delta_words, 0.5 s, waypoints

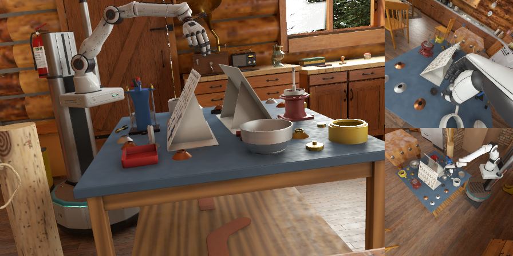R 64 43 1884, 20 98 -1, 19 -5 -98, 34, tips 21 39 176, 34 94 178, 9 94 178, -14 57 94, -30 55 85. Base. Camera 1097, -3 23 97, 99 11 0

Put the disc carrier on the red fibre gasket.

R right 0 close 1t500500500i500500501r500500500l500500500 B522403555
